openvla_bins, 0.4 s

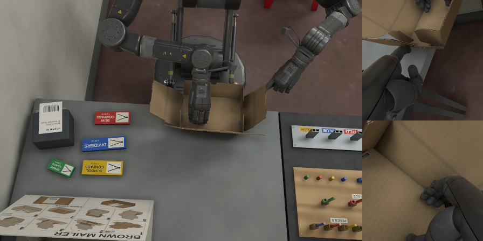R 78 -35 1283, -3 41 91, -2 91 -41, 61, tips 15 12 125, 21 89 125, 5 87 125, -12 90 122, -28 92 108. L 347 -122 1295, -2 41 91, 72 -63 30, 0, tips 26 -84 87, 25 -143 97, 5 -37 67, -9 -30 66, -18 -28 73. Base. Camera 1920, 3 -41 -91

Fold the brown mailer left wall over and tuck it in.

128 129 128 128 128 128 181 128 128 128 128 128 128 128 128 128 128 128 128 128 128 128 110 135 119 126 138 155 0 128 128 128 133 130 131 128 126 126 128 125 124 127 127 124 128 128 128
